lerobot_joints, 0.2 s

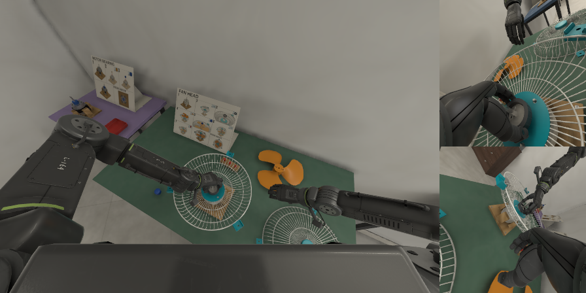R joints 33 80 -88 121 49 -10 -26, 312 -251 153, 26 -4 -96, 25 97 3, 46, tips 13 10 105, 17 69 105, 4 69 105, -11 69 102, -23 71 92. L joints 79 28 -136 110 -1 -26 83, 359 31 135, 0 -3 -100, -43 90 -3, 50, tips 12 -8 105, 20 -70 106, 5 -70 105, -8 -34 52, -17 -33 47. Torso joints 870. Base. Head 0 54. Camera 125 0 790, 58 0 -81, 0 -100 0
{"right_j1.pos": 33.0, "right_j2.pos": 80.1, "right_j3.pos": -88.4, "right_j4.pos": 120.5, "right_j5.pos": 48.7, "right_j6.pos": -10.3, "right_j7.pos": -26.1, "right_grip.pos": 57, "right_thumb_x.pos": 12.5, "right_thumb_y.pos": 10.3, "right_thumb_z.pos": 104.7, "right_index_x.pos": 17.4, "right_index_y.pos": 68.8, "right_index_z.pos": 105.4, "right_middle_x.pos": 3.5, "right_middle_y.pos": 68.8, "right_middle_z.pos": 105.3, "right_ring_x.pos": -10.7, "right_ring_y.pos": 68.6, "right_ring_z.pos": 101.9, "right_little_x.pos": -23.0, "right_little_y.pos": 70.8, "right_little_z.pos": 92.1, "left_j1.pos": 78.7, "left_j2.pos": 28.2, "left_j3.pos": -136.2, "left_j4.pos": 110.4, "left_j5.pos": -1.3, "left_j6.pos": -25.7, "left_j7.pos": 83.2, "left_grip.pos": 62, "left_thumb_x.pos": 12.4, "left_thumb_y.pos": -7.8, "left_thumb_z.pos": 104.7, "left_index_x.pos": 19.7, "left_index_y.pos": -69.9, "left_index_z.pos": 105.6, "left_middle_x.pos": 4.7, "left_middle_y.pos": -70.3, "left_middle_z.pos": 105.4, "left_ring_x.pos": -8.3, "left_ring_y.pos": -33.7, "left_ring_z.pos": 51.7, "left_little_x.pos": -17.1, "left_little_y.pos": -32.7, "left_little_z.pos": 46.9, "t1.pos": 869.7, "forward.pos": 0.0, "left.pos": 0.0, "turn_left.pos": 0.0, "pan.pos": 0.1, "tilt.pos": 54.4}

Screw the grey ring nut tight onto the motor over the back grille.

{"right_j1.pos": 33.2, "right_j2.pos": 80.1, "right_j3.pos": -88.6, "right_j4.pos": 120.5, "right_j5.pos": 49.2, "right_j6.pos": -10.2, "right_j7.pos": -26.4, "right_grip.pos": 57, "right_thumb_x.pos": 12.6, "right_thumb_y.pos": 10.3, "right_thumb_z.pos": 104.8, "right_index_x.pos": 17.3, "right_index_y.pos": 69.0, "right_index_z.pos": 105.4, "right_middle_x.pos": 3.0, "right_middle_y.pos": 68.8, "right_middle_z.pos": 105.3, "right_ring_x.pos": -10.7, "right_ring_y.pos": 68.2, "right_ring_z.pos": 101.8, "right_little_x.pos": -23.1, "right_little_y.pos": 70.4, "right_little_z.pos": 92.1, "left_j1.pos": 84.9, "left_j2.pos": 21.7, "left_j3.pos": -142.2, "left_j4.pos": 99.1, "left_j5.pos": -9.5, "left_j6.pos": 7.0, "left_j7.pos": 70.7, "left_grip.pos": 43, "left_thumb_x.pos": 13.5, "left_thumb_y.pos": -33.1, "left_thumb_z.pos": 100.8, "left_index_x.pos": 18.8, "left_index_y.pos": -58.8, "left_index_z.pos": 104.6, "left_middle_x.pos": 4.9, "left_middle_y.pos": -58.0, "left_middle_z.pos": 103.1, "left_ring_x.pos": -8.3, "left_ring_y.pos": -33.8, "left_ring_z.pos": 50.8, "left_little_x.pos": -17.2, "left_little_y.pos": -32.7, "left_little_z.pos": 45.5, "t1.pos": 869.5, "forward.pos": -0.1, "left.pos": -0.2, "turn_left.pos": 0.0, "pan.pos": 0.2, "tilt.pos": 54.4}
